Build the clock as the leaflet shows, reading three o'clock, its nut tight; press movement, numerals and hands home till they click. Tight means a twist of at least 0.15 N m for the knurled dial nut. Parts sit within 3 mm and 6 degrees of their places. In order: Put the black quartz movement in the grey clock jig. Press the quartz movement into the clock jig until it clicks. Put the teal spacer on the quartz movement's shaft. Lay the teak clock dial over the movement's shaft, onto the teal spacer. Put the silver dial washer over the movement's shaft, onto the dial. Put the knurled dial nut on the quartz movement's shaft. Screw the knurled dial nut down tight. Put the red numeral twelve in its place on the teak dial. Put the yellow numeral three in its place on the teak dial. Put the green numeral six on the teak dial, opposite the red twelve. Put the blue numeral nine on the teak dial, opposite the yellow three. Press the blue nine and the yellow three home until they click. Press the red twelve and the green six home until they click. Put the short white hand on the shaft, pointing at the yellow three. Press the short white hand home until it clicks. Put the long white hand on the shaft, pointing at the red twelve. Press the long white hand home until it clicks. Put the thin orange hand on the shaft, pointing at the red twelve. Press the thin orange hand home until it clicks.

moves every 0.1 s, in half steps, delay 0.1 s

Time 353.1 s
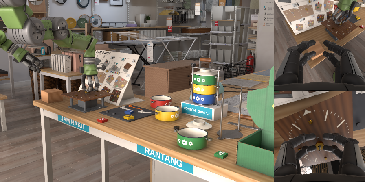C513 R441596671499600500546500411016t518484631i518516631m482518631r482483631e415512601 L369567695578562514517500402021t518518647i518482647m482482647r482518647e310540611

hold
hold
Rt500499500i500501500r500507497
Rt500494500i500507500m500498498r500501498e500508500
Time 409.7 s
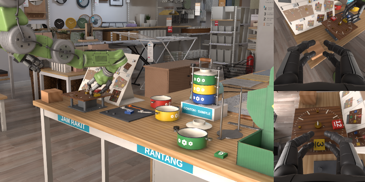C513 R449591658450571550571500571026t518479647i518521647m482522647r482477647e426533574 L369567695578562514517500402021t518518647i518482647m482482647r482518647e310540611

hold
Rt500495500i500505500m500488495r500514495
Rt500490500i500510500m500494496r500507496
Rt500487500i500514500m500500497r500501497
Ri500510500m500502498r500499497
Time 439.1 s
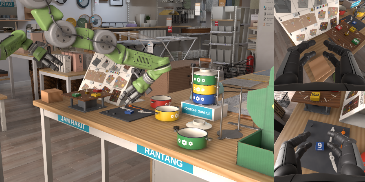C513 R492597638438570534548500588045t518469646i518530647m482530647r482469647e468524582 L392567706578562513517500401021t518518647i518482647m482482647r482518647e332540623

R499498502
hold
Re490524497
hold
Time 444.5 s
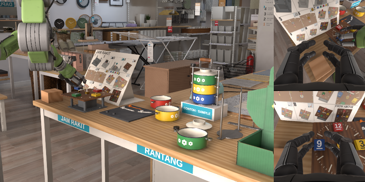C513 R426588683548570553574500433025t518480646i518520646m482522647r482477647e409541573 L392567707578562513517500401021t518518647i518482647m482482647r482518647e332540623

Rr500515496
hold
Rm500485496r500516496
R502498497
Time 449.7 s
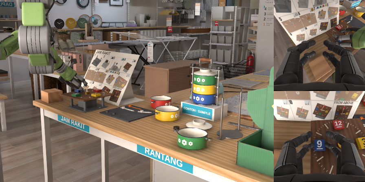C513 R426591682550571550572500430040t518472647i518527647m482522646r482478646e408544575 L392567707578562513517500401021t518518647i518482647m482482647r482518647e332539623

Rm500495497r500504498
Rm500497499r500501499
Rm500500499r500499500
Rm500502500r500497500
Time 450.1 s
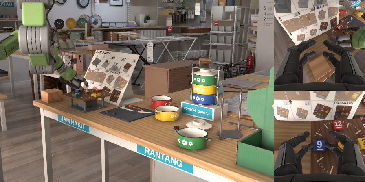C513 R426591683550571551572500430053t518466647i518534647m482523644r482477644e408544575 L392567707578562513517500401021t518518647i518482647m482482647r482518647e332539623

Rm500504501r500496501
Rm500505502r500493502
Rm500508502r500492502
Rm500508502r500493501
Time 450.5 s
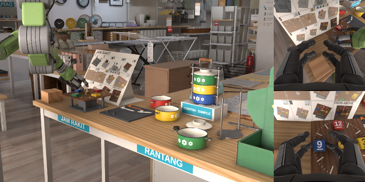C513 R426591683550571551572500430053t518465647i518535647m482527645r482472645e408544575 L392567707578562513517500401021t518518647i518482647m482482647r482518647e332539623

hold
hold
hold
R500492497t500505500i500495500m500495500r500504500 L511504488t500495500i500505500m500505500r500495500
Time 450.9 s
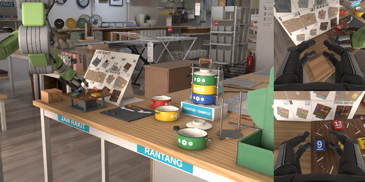C513 R426591683550571551572500430053t518465647i518535647m482534647r482466646e408544575 L392567707578562513517500401021t518518647i518482647m482482647r482518647e332539623

R502482497e501508498 L521510481e502500494
R511470488t500505500i500495500m500495500r500504500 L529514477t500495500i500505500m500505500r500495500
R520460480501498498500t500505500i500495500m500495500r500504500 L534516470t500495500i500505500m500505500r500495500
R528456471504498498500t500505500i500495500m500495500r500504500 L542520466t500495498i500507497m500508497r500493497
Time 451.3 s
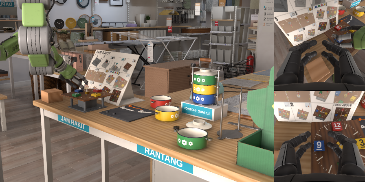C513 R427588682549571551572500430044t518470647i518530647m482530647r482469646e409545574 L396570704578562513517500401012t518514647i518486647m482486647r482514647e332540620

R534456463505498496500t500505500i500495500m500495500r500504500 L548524461500502500500t500484493i500523489m500523489r500477489
R538462461504498495500t500505500i500495500m500495500r500504500 L549524459t500497499i500505498m500505498r500495498
R538468461504496495500t500505500i500495500m500495500r500504500 L548524461t500491496i500513494m500514493r500486494
R537480463504496495500t500505500i500495500m500495500r500504500 L548526461t500503502i500495503m500496503r500504503
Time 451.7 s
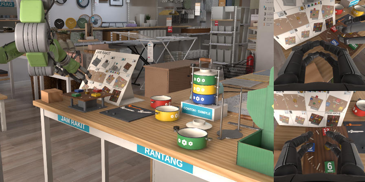C513 R434579675550568554573500432032t518476647i518525647m482524647r482473646e411544565 L406575696578562512516500401000t518507645i518495644m482494644r482506644e333542616

R537494463504498495500t500505500i500495500m500495500r500504500 L548526461501502498500t500504502m500495502r500505502
R538510461505498496500t500505500i500495500m500495500r500504500 L548524461
R538524461505498496500t500505500i500495500m500495500r500504500 L547524462
R538532461504498495500t500505500i500495500m500495500r500504500 L542522466m500499500
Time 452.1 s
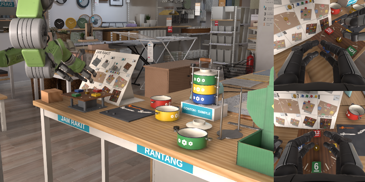C513 R443577667550565557575500434020t518483647i518519647m482519647r482478646e412545555 L416581688578562512515500401003t519510647i518491646m482490646r482510646e333544612

R537536463504498495500t500505500i500495500m500495500r500504500 L537518470t500499500m500501500r500499500
R531530468504498498500t500504500i500495500m500495500r500504500 L530516475500502500500m500501500r500499500
R520522475502498497500i500496500m500496500r500504500 L524512480
R509514487i500497500r500504501 L511510488
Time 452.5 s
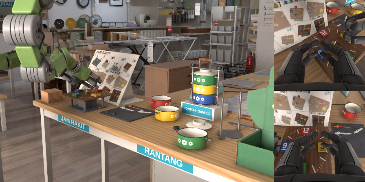C513 R450584660551562560576500435008t518489647i518513647m482513647r482483646e412547546 L425585682578562511514500401004t519510647i518490646m482490646r482510646e333545611

R502514494r500504500 L502510494
R498514499500502500500r500505500 L498514499
R497516498500504500500 L498516499
R496518495502506501500 L497516498
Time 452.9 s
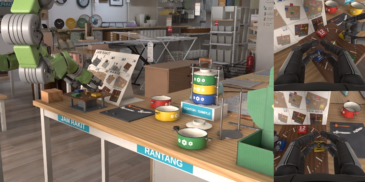C513 R452588658551562560576500435004t518490647i518510647m482510647r482487647e412548544 L427588680578562511514500401003t519509647i518490646m482490646r482510646e333546611

R496522492500508500500 L495522496
R494532488m500499500 L494532495
R493542485r500501500 L492542494m500499501r500500501
R495550484r500502500 L492550494
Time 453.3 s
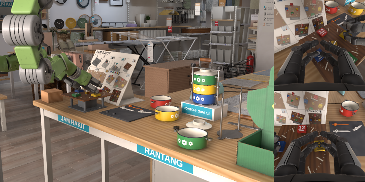C513 R451589658554560559573501432004t518490647i518510647m482511647r482489646e412548545 L427589681579560512514501401003t519509647i518490646m482490646r482510646e333546611

R495552484m500498500 L490552493r500501501
R496554485 L490554493
Lm500500501
Lr500502502
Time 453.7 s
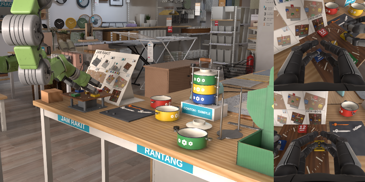C513 R451589657555558560573501432004t518490647i518510647m482511646r482489647e412549544 L427589681580558513514502401003t519509647i518490646m482490646r482509646e333547611

R500552490
R500544490r500503500 L492548494
R500534493 L494540495r500502503
R499526494 L496530499r500503503
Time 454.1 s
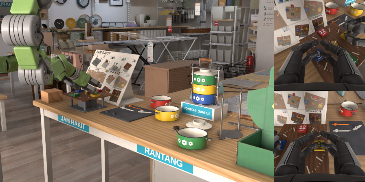C513 R451589657555558560573501432004t518490647i518510647m482510646r482489647e412549544 L427589681580558513514502401003t519509647i518490646m482490646r482509646e333547611

R499518494 L499520502
Rm500498500r500503500 L500518503
R497518493 L502518501
L502518501
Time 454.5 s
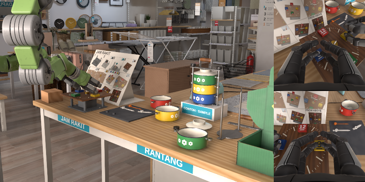C513 R450589657554560559573500432004t518490647i518510647m482510647r482490647e412549544 L427589681579561511514501401003t519509647i518490646m482491647r482510647e334547611

L502518501
Rm500498500r500502499
Lm500498501
hold
Rm500498499r500502499
R501516496 Lm500497501
R503510500m500499499 L503510502
